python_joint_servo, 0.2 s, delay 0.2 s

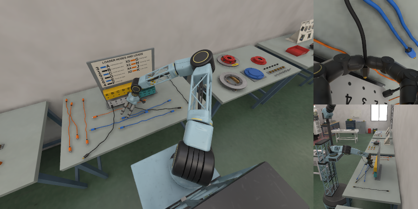R joints 43 73 64 111 -82 44 -69, 710 105 50, 14 25 -96, -67 74 10, 0, tips 0 -14 157, 30 112 167, 0 9 160, -30 113 166. Torso joints 619. Base. Camera 10 172 914, 57 -25 -78, -41 -91 0
arm.servo_j([0.749, 1.277, 1.122, 1.931, -1.438, 0.763, -1.206])
arm.gripper.move(0.000)
arm.move_thumb(0.000, -0.014, 0.157)
arm.move_index(0.030, 0.112, 0.167)
arm.move_middle(0.000, 0.009, 0.160)
arm.move_ring(-0.030, 0.113, 0.166)
torso.move(0.619)
base.move(0.000, 0.000, 0.000)

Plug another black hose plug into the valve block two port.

arm.servo_j([0.786, 1.239, 1.169, 2.083, -1.697, 0.658, -0.581])
arm.move_thumb(0.000, -0.011, 0.156)
arm.move_index(0.030, 0.113, 0.167)
arm.move_middle(0.000, 0.003, 0.157)
arm.move_ring(-0.030, 0.112, 0.166)
